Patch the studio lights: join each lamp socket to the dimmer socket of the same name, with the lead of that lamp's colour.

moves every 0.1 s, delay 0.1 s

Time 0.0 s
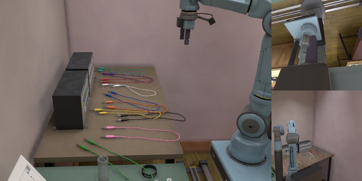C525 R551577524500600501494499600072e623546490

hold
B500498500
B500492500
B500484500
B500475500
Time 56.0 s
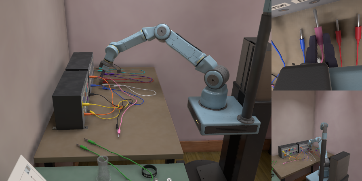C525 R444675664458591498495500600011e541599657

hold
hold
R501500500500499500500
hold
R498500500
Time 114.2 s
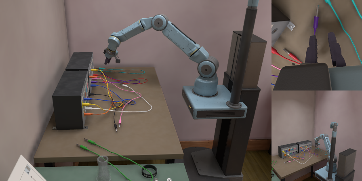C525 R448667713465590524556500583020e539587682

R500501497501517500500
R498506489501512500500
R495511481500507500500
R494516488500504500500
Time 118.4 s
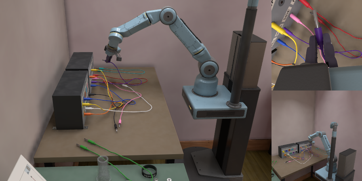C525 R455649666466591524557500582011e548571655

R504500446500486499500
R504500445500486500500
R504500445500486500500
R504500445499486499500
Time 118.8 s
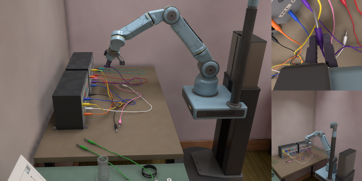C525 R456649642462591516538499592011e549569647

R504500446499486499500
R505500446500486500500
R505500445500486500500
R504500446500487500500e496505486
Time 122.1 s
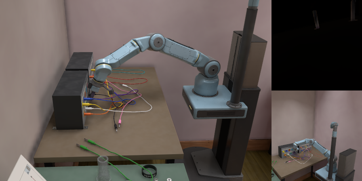C525 R438676590462592499497499600011e526603625

R500500500499499503510
R501499500499499502508
R500499500500500501500
hold
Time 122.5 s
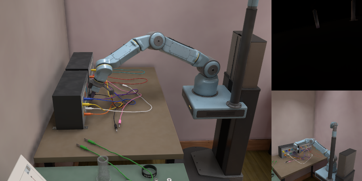C525 R438676590460592498496500600020e527601626

hold
R500500500
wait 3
R504490499
R509479498
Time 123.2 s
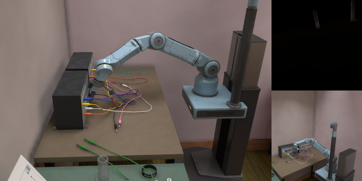C525 R438675590460592499496500600019e528600625

R516466498
R519458500e518469508
R522453500
R522456499500499500500
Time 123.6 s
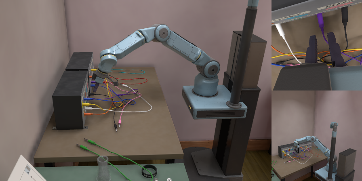C525 R445660590460591499497500600019e533591627

R519471495500493500500
R514488494500487500500
R511497494500484500500
R511498492500483500500
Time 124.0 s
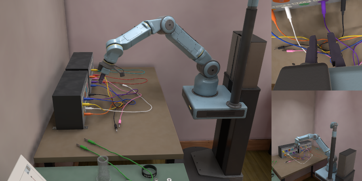C525 R453649587460591492481500598019e541580632

R512499491499482500500
R513500491499482500500
R513500491500483500500
R513500490500483500500
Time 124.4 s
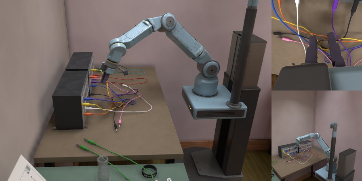C525 R458649584463591483458500591019e541578636

R512500491500483500500
R513500492499483500500
R513500491499483500500
R513500491500483500500
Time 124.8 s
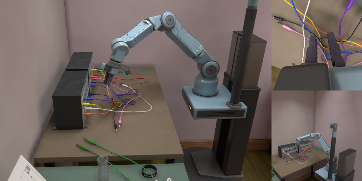C525 R463649580468591474436500577019e541577640

R513500491500483500500
R513500492500483500500
R513501492499482500500
R514501491499482500500
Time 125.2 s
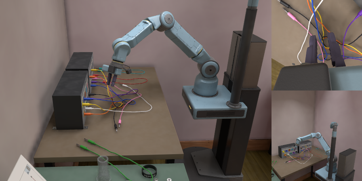C525 R469649576476591466419500558019e540578644

R514500491500483500500
R513499491500483500500
R512500492500483500500e492508508
R512501493499483500500
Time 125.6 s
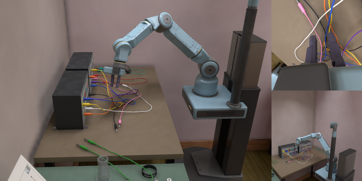C525 R475649572485591461406500534019e538580647

R511502493499483500500
R510504492500483500500
R510507490500485500500
R512512488500487500500
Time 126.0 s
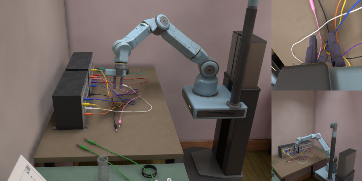C525 R479650569495591458400499510019e535584650

R509523484500492500500
R505534481
R502540480
R501537482
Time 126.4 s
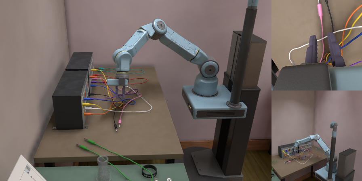C525 R483664560500591458400500500019e529592644

R500530486
R500521490
R500511496
R500504499
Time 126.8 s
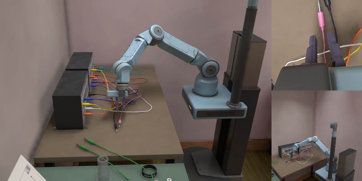C525 R483673556500591458400500500019e526597640

hold
hold
R500508497500501500500
R500517493500502500500
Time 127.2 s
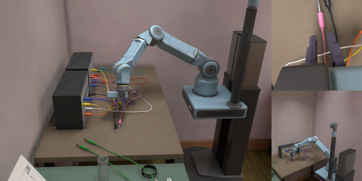C525 R483674556499591458400499500019e526597640

R500524490
R500525489
R500522490
R500516493500500500480
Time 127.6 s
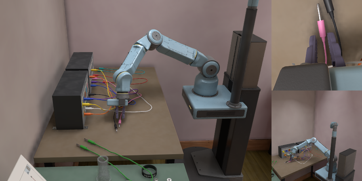C525 R483684551499591458400500502019e524603635

R499507497
R497502499
hold
R499500500
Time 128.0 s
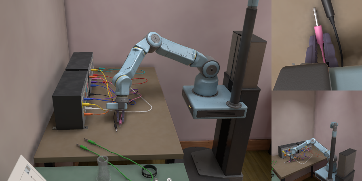C525 R482687550499591458400500502012e523606633

hold
hold
hold
R500490504
R500478510
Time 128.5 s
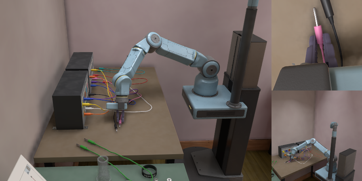C525 R482687550499591458400500502011e523606633

R501465516
R500458520e511475523
R500453522e512475524
R500452523
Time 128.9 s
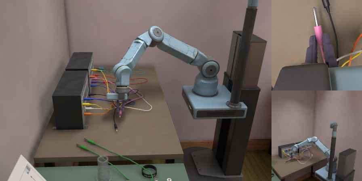C525 R482674556499591458400499502011e526597640

R497453524
R494457525500501500500
R492471521500508500500
R492486514500514500500
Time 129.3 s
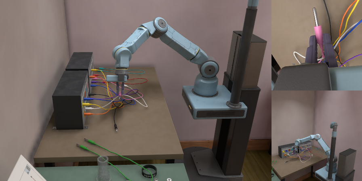C525 R480652568497591458400499504011e534585650

R490495511500517499500
R489497510500517500500
R489498511500517500500
R489499511501517500500
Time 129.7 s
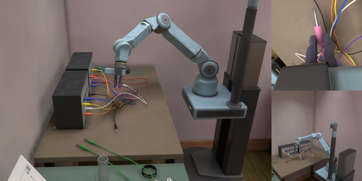C525 R477649573489591459403500526011e537581650

R487499512501517500500
R487499512500517500500
R487500512500518500500
R487500512500518500500
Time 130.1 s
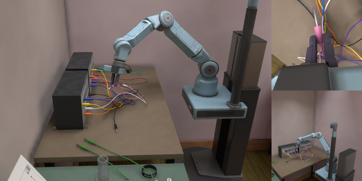C525 R471649579478591464415500553011e541577648

R487500511500517500500
R487500513501517500500
R488500512501517500500
R488500512500517500500
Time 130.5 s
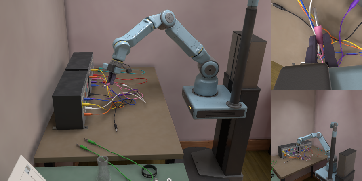C525 R465649584469591472432500573011e543575645

R487500512500517500500e501499494
R487500513501518500500e501500493
R488500513501517500500
R488500512500517500500
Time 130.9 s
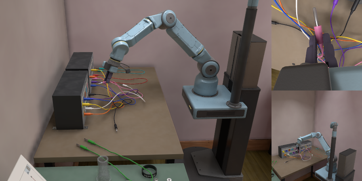C525 R460649589463591481454500589011e543575641

R489500512500518500500
R490501511501518500500
R491501509501517500500
R492503507500516500500
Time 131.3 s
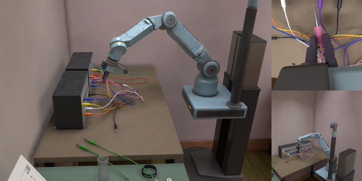C525 R456649594460591490475500597011e543576638

R487510509500513500500
R483517510500508500500
R484520506
R489518502
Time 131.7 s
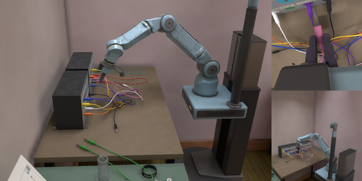C525 R450653598459591498494500600011e540580634

R495511500
R498504500
hold
hold
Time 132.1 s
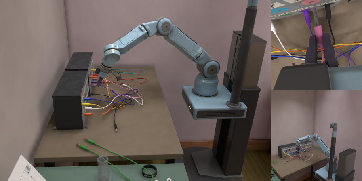C525 R447658598459591498495500600011e537583633

hold
R498500499
R494501498
R492501498
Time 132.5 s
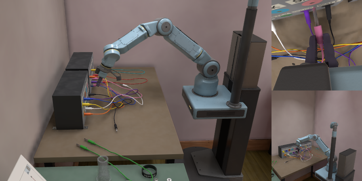C525 R446658598459591498495500600011e536584633

R491500499
R488499499
R485501499
R484501498500500501500
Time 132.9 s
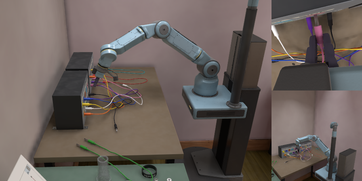C525 R442658598459591498495500600011e534587633

R483500499
R483500499
R484500499
hold
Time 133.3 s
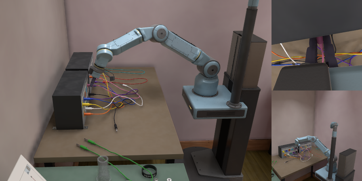C525 R438658597460592498496500600011e530593631

hold
R488500499
hold
R489500499
R494500500
R500500500500499503510
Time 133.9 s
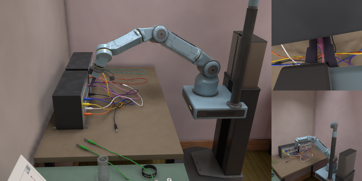C525 R438658597460592498496500600011e531592631

R500500500500499502508
hold
hold
hold
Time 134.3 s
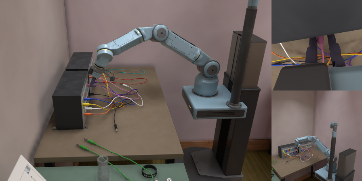C525 R438658597459591498495500600019e531591631

hold
hold
R504490499
R509481497
R515478494500496501500
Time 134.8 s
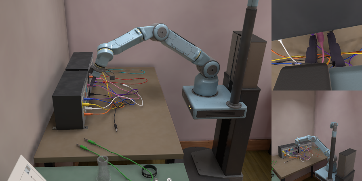C525 R439656597459591498495500600019e532590631

R516482491500492500500
R513488490500488500500
R509495490500485500500
R508500488500483500500
